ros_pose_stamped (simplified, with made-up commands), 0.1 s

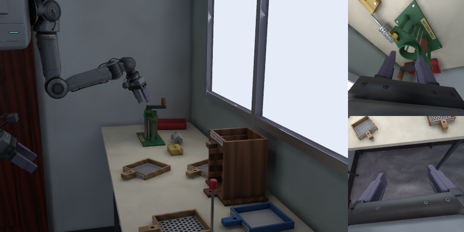R 503 -148 990, 39 63 -67, 85 -52 0, 94. L 231 664 1036, 18 38 -91, -98 0 -19, 46. Base. Camera 1559 -746 1408, -61 76 -23, 78 62 0
right_pose: {position: {x: 0.5029, y: -0.1475, z: 0.9903}, orientation: {x: -0.797, y: -0.449, z: -0.353, w: 0.196}}
right_gripper: {position: 0.0940}
left_pose: {position: {x: 0.2308, y: 0.6642, z: 1.0362}, orientation: {x: -0.703, y: 0.678, z: 0.070, w: 0.203}}
left_gripper: {position: 0.0462}
base: {forward: 0.0000, left: 0.0000, turn_left: 0.000}

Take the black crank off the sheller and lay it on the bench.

right_pose: {position: {x: 0.5030, y: -0.1477, z: 0.9903}, orientation: {x: -0.797, y: -0.449, z: -0.353, w: 0.196}}
left_pose: {position: {x: 0.2267, y: 0.6684, z: 1.0382}, orientation: {x: -0.757, y: 0.618, z: 0.051, w: 0.206}}
base: {forward: 0.0001, left: 0.0000, turn_left: 0.000}
